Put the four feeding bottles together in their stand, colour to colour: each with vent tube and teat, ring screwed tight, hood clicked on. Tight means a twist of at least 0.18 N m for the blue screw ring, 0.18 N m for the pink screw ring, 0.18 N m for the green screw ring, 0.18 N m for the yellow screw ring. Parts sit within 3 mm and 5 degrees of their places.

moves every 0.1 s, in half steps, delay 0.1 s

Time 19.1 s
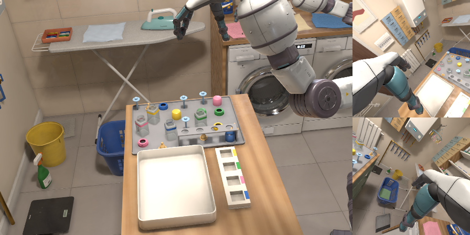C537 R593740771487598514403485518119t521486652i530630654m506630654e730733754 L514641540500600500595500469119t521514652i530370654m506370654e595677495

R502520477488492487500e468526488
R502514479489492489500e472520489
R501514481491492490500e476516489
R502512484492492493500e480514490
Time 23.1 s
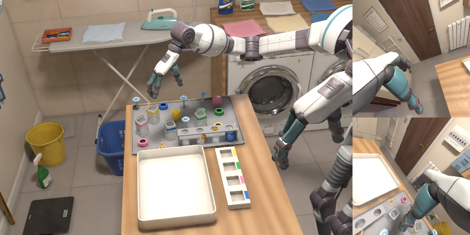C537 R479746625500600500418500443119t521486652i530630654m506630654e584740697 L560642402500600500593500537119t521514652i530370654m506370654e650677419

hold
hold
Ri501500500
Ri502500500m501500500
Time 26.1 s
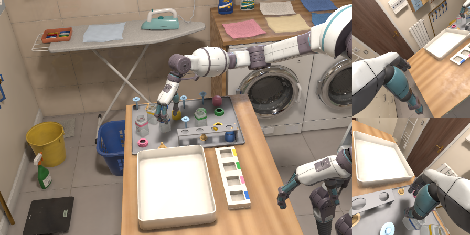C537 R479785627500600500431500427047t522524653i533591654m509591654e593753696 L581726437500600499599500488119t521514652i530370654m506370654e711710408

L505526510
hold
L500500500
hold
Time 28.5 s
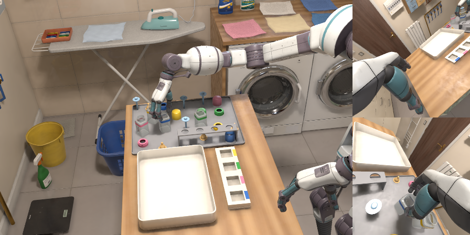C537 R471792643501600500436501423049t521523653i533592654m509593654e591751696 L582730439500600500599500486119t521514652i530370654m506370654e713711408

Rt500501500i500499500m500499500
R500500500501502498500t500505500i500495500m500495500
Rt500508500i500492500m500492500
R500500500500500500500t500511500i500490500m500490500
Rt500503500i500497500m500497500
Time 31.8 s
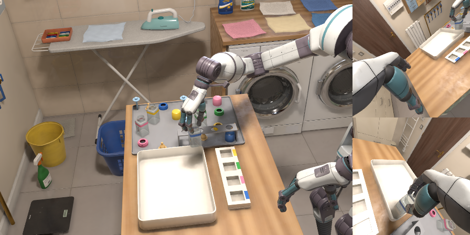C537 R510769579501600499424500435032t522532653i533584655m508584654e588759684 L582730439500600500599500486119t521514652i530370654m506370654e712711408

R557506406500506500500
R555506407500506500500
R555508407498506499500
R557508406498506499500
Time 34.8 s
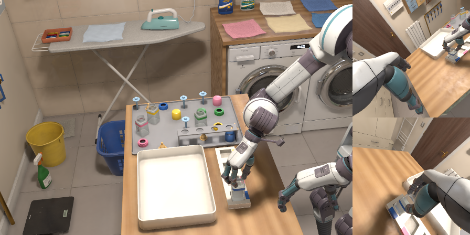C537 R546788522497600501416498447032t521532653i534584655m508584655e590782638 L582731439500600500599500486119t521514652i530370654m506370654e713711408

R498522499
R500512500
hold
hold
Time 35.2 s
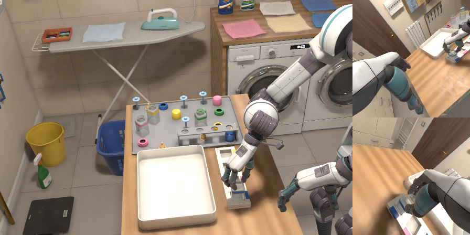C537 R546791522497600501416498447032t522532653i533584655m508584654e591783639 L582730439500600500599500486119t521514652i530370654m506370654e713711408

R500502500
Rt501511498i499494498m500496498
Rt500504499i500498499m500498499
Rt500499500i500501500m500501500
L500500500
Rt500499500i500501500m500501500
Rt500499500i500501500m500501500
Rt500497500i500503500m500503500
Rt500495500i500504500m500505500
Rt500497500m500506501
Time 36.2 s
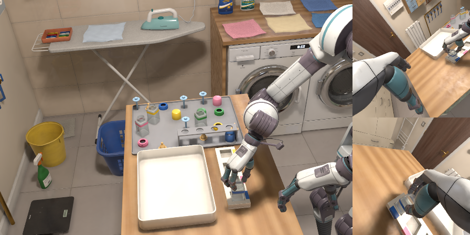C537 R546791522497600501416498447038t522528653i533588655m508587654e591783639 L582731439500600500599500486119t521514652i530370654m506370654e713711408

Rm500503500
R499496502t500499500i500502500m500502500
R492476510500502500500t500497500i500503500m500502500
R481458521500504500500
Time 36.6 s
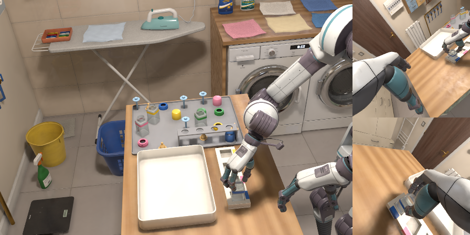C537 R546791522497600501415498447045t522526653i533591655m508591654e590782639 L582731439500600500599500486119t521514652i530370654m506370654e713711408

R459464544500506500500m501501500
R439482569500508500500
R428494582501510498500e491478563
R427494584499512497500e492476561
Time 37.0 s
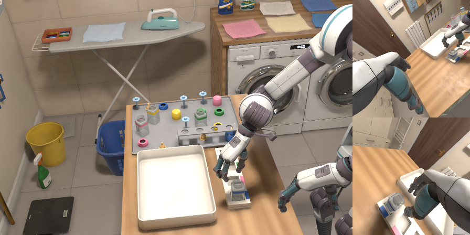C537 R536784533497600501413498451049t522523653i533593655m509593654e588778647 L582731439500600500599500486119t521514652i530370654m506370654e713711408

R428494582498512499500
R431496580500512500500
R429496580500510500500
R429496580500510500500
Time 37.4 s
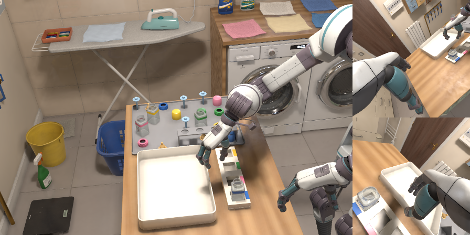C537 R521783550498600501409499458049t522523653i533593655m509593654e587774659 L582731439500600500599500486119t521514652i530370654m506370654e713711408

R429498580500512500500
R428496582500512500500
R428496582500510500500e496472544
R429496580500510500500e495472541
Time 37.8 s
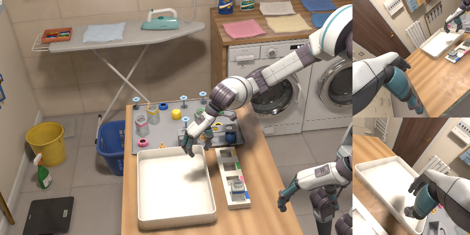C537 R506783567499600501406499466049t522523653i533593655m509593654e587769668 L582731439500600500599500486119t521514652i530370654m506370654e713711408

R428496582500512500500
R430496582500512500500
R429494580500512500500
R429494580500512500500
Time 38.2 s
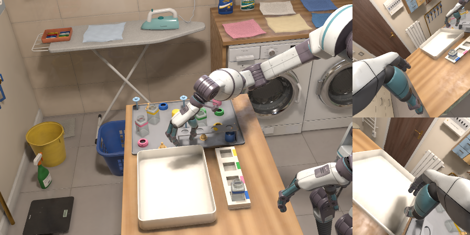C537 R491782584500600501404500473049t522523653i533593655m509593654e586764675 L582731439500600500599500486119t521514652i530370654m506370654e713711408

R429496580500510500500
R428496582500512500500
R428496582499512502500
R431496580499512502500
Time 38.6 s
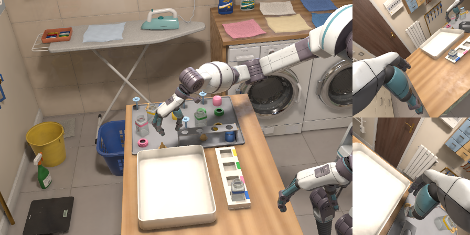C537 R475781601501600500402501482049t522523653i533593655m509593654e584760678 L582731439500600500599500486119t521514652i530370654m506370654e713711408

R429494580502512501500
R428494582502512501500
R428494582499510502500
R431498580499510502500e480472503
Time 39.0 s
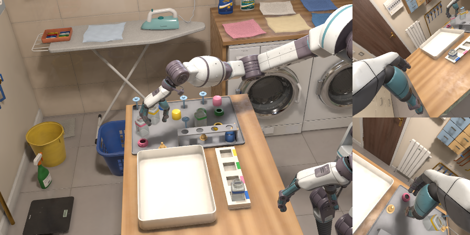C537 R460780618501600501401501490049t522523653i533593655m509593654e580755678 L582730439500600500599500486119t521514652i530370654m506370654e713711408

R431504580500512500500e477472498
R433510575502512501500
R449524555501508503500
R468532533501504503500
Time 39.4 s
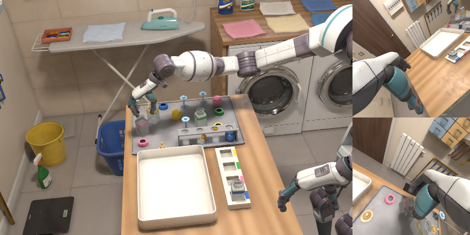C537 R446781635502600500400502498049t522523653i533593655m509593654e575750677 L582731439500600500599500486119t521514652i530370654m506370654e713711408

R485526516
hold
hold
hold
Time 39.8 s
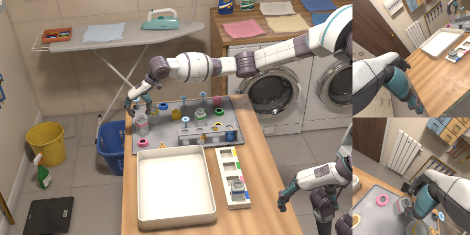C537 R443785638501600500400501499049t522523653i533593655m509593654e575750676 L582730439500600500599500486119t521514652i530370654m506370654e713711408

hold
hold
R501514498500502500500
R499528497
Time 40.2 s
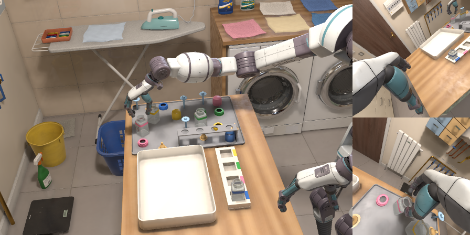C537 R443785638501600500400501499049t522523653i533593655m509593654e575750676 L582731439500600500599500486119t521514652i530370654m506370654e713711408

R499534497
R498528499
R500518500
R503510499
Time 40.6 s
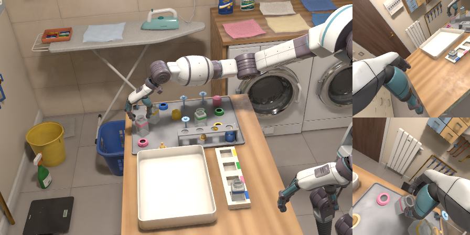C537 R443792638501600500400501499049t522523653i533593655m509593654e576752675 L582731439500600500599500486119t521514652i530370654m506370654e713711408

hold
R500502500
Rt500502500i500498500m500498500
Rt500505500i500495500m500495500
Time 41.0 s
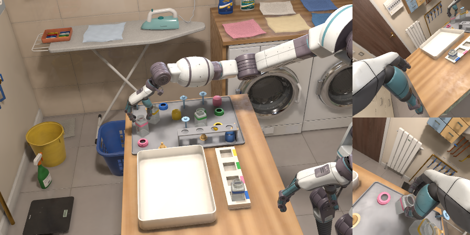C537 R443792638501600500400501499049t522523653i533593655m509593654e576753675 L582730439500600500599500486119t521514652i530370654m506370654e713711408

Rt500508500i500492500m500491500
Rt500510500i500490500m500490500
Rt500510500i500493500m500495500
Rt500497500i500495500m500500499
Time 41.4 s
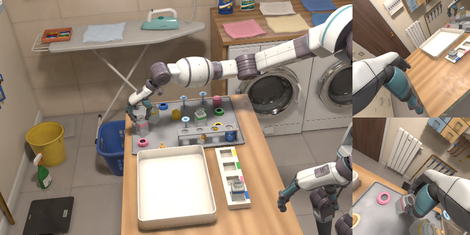C537 R443792638501600500400501499034t522530653i534584655m509585655e576752675 L582731439500600500599500486119t521514652i530370654m506370654e713711408

R500502500498500499500t500502499i500499499m500496498
Rt500508498i499496499m499493498
R500500500t501513498i499496499
hold
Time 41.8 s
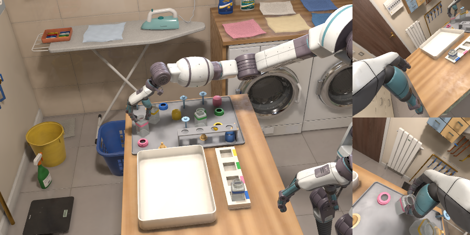C537 R443792638501600500400501499033t521530653i533582654m509584655e576753675 L582731439500600500599500486119t521514652i530370654m506370654e713711408

R500498500t501512498i500495499m500493498
R500482500m500492497
R500466500
R500456500t501513497i499494498m500491497
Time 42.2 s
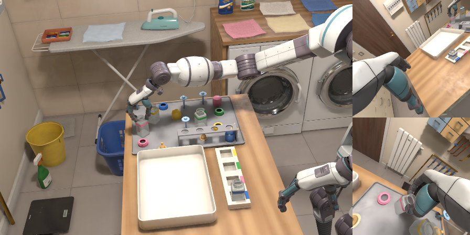C537 R443790638501600500400501499032t522531653i534582655m509585655e576752675 L582731439500600500599500486119t521514652i530370654m506370654e713711408

R500462500
R500476500
Ri499494499
hold
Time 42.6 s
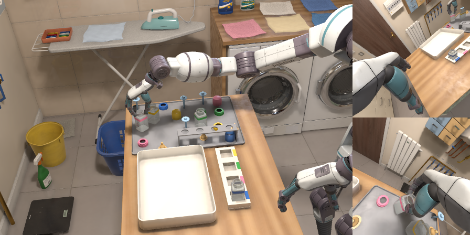C537 R443784637501600500400501499032t522531653i534582654m509584655e575750676 L582731439500600500599500486119t521514652i530370654m506370654e713711408

hold
R517486483500496500500
R537474465502490501500
R559466448502486501500
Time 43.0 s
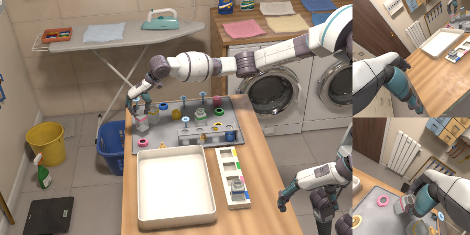C537 R445782635501600500400501497032t522531653i534582655m509584655e576751677 L582731439500600500599500486119t521514652i530370654m506370654e713711408

R573464434500482500500t501514497i499493498
R580464426500480500500t502516496i499492498m500490496e522506526
R578464425500478500500
R577464427501478498500
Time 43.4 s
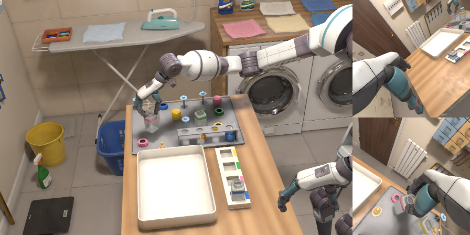C537 R460775621499600501401499485031t522531653i534582655m509584655e581752682 L582730439500600500599500486119t521514652i530370654m506370654e713711408

R581468424501478498500
R581472424501480498500
R581478422501480498500
R583492423499478497500
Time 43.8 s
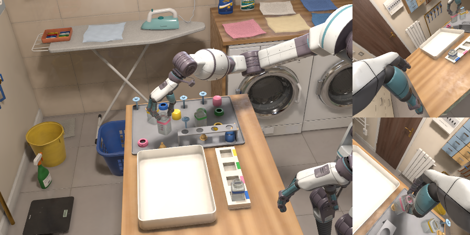C537 R477768606499600502405499470031t522531653i534582655m509584655e583754684 L582731439500600500599500486119t521514652i530370654m506370654e713711408

R584502421499478497500
R584506421501478498500
R584508421501478498500
R584508421500478500500
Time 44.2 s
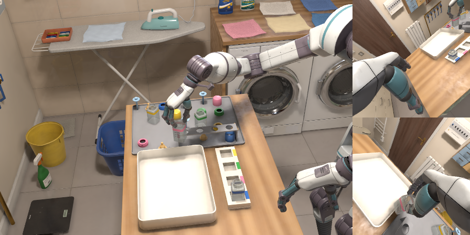C537 R495768589498600502411500455031t522531653i534582655m509584655e585758682 L582731439500600500599500486119t521514652i530370654m506370654e713711408

R582508420500478500500
R582508420501478498500
R583508423499478497500
R583508423498478499500
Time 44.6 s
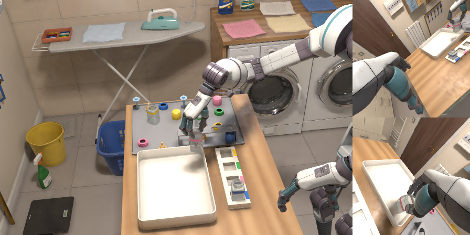C537 R512770573498600502419500442031t522531653i534582655m509584655e586763677 L582731439500600500599500486119t521514652i530370654m506370654e713711408

R581512422500478500500
R581520424500480500500
R581528424500480500500
R579536428500480500500
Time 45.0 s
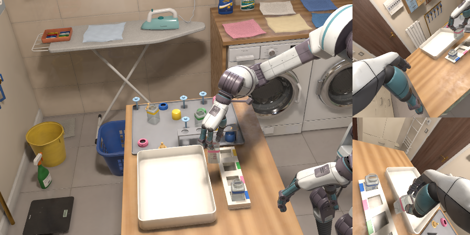C537 R529773557497600502429499430031t522531653i534582655m509584655e587768670 L582731439500600500599500486119t521514652i530370654m506370654e713711408

R571540431500482500500
R554542448498486499500
R534538468498490499500
R516524485
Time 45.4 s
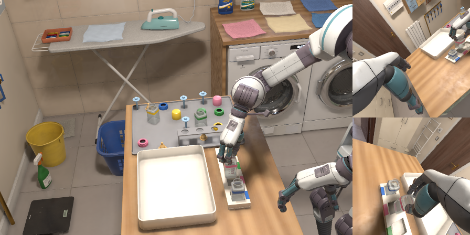C537 R543781544496600501437499422031t522531653i534582655m509584655e589774664 L582731439500600500599500486119t521514652i530370654m506370654e713711408

R506510496
hold
hold
hold
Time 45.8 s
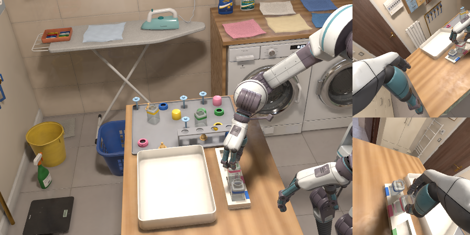C537 R544783543496600501438499421031t522531653i534582655m509584655e590774664 L582731439500600500599500486119t521514652i530370654m506370654e713711408

R499502502501502503500
R499504502503502503500
R500502500503502503500
hold
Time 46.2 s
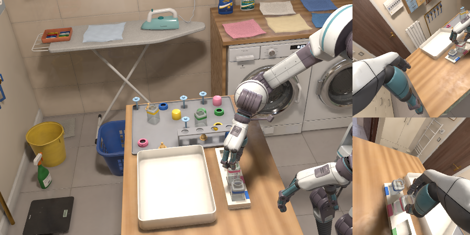C537 R544784543495600502437498422031t522531653i534582655m509584655e590775664 L582731439500600500599500486119t521514652i530370654m506370654e713711408

R500500500
Rt503516497i498492498m499489496
hold
hold
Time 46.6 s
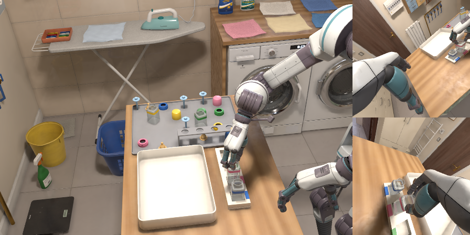C537 R544784543494600503437498422031t522531653i534582655m509584655e590775664 L582731439500600500599500486119t521514652i530370654m506370654e713711408

R502510501
R502518501501498498500
R502524501
R498522499
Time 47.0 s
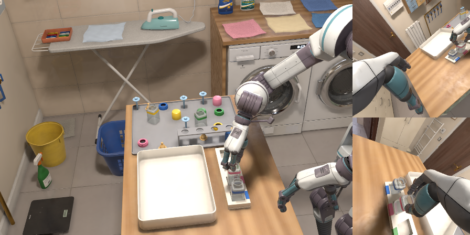C537 R544787543495600503438499422031t523531653i534582655m509584655e591775664 L582730439500600500599500486119t521514652i530370654m506370654e713711408

R500526500
R500520500
R500512500
R500506500
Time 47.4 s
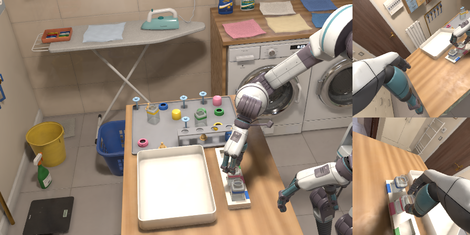C537 R544791543495600503438499422031t523531653i534582655m509584655e593776665 L582731439500600500599500486119t521514652i530370654m506370654e713711408

hold
Rt501516496
Rt501512497i499494498m500492497
Rt500504499i500498499m500497499
Rt500499500i500501500m500501500
hold
Rt500499500i500501500m500501500
Rt500499500i500501500m500502500
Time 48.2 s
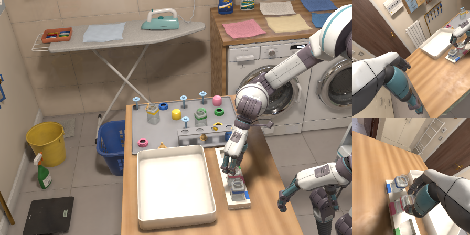C537 R544791543495600503438499422035t522529653i534584655m509585655e593776665 L582731439500600500599500486119t521514652i530370654m506370654e713711408

R500500500t500497500i500503500m500504500
Rt500494500i500507500m500506500
Rt499495500m500504500
Rt499498500i500503500
R500496500i500501500
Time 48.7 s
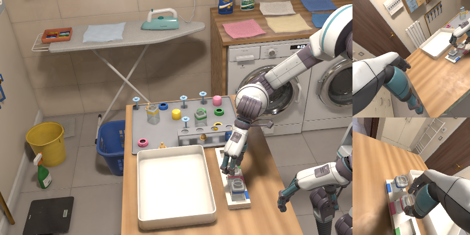C537 R544791543495600503438499422046t522524653i534591655m509590655e593776665 L582731439500600500599500486119t521514652i530370654m506370654e713711408

R499476504t500499500i500502500m500502499
R498452512
R489442539
R481448566t500499500
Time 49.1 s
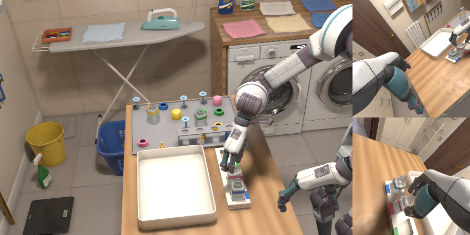C537 R544786544495600503438499422047t522524653i534592655m509592654e591775665 L582730439500600500599500486119t521514652i530370654m506370654e713711408

R475468589
R472490601499500497500
R470502606500500496500
R471504604
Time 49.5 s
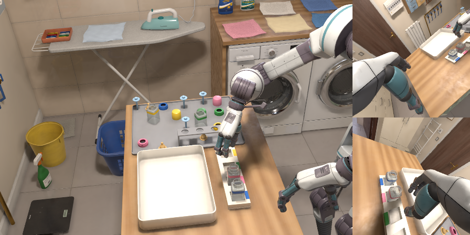C537 R538779564496600502438499422049t522523653i534593655m509592654e594765685 L582731439500600500599500486119t521514652i530370654m506370654e713711408

R471502603499498497500
R471504603
R469504604499500497500
R471504604
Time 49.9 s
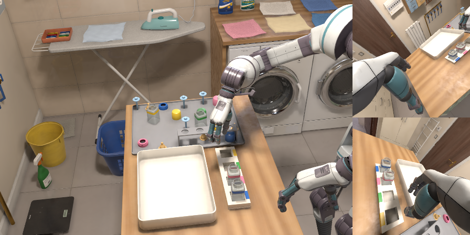C537 R532780585497600502439499421049t522523653i534593655m509592654e603753704 L582731439499600500599501486119t521514652i530370654m506370654e713711408

R471504604501500498500
R469504604501500498500
R469504604499500497500
R471502604499500497500
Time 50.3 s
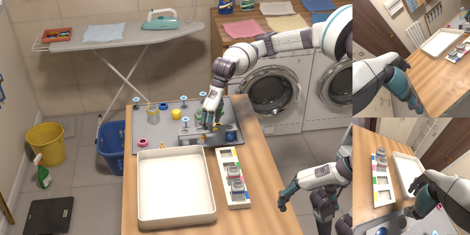C537 R526781607498600501439500421049t522523653i534593655m509592654e611738719 L582731439499600500599501486119t521514652i530370654m506370654e713711408

R471502604
R471502603501500498500
R471504603501500496500
R471506598
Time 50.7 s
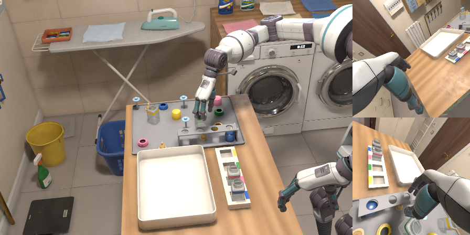C537 R520781629500600501439500421049t522523653i534593655m509592654e617723729 L582731439499600500599501486119t521514652i530370654m506370654e713711408

R477516577499500497500
R487526551
R493520523
R497506507502500501500
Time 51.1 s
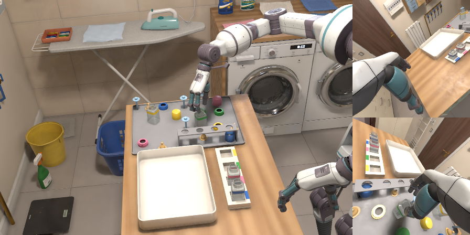C537 R516784643502600499439501421049t522523653i534593655m509592654e621721731 L582731439500600500599500486119t521514652i530370654m506370654e713711408

hold
hold
R501514498
R500528500502500501500
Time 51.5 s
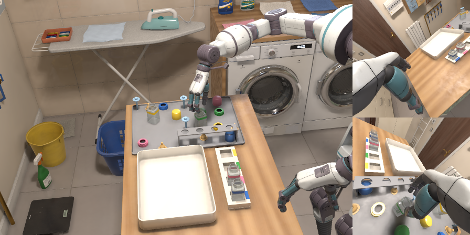C537 R516785644501600500439501421049t522523653i534593655m509592654e621722731 L582731439500600500599500486119t521514652i530370654m506370654e713711408

R501534503
R500530500
R500520500
R500510500
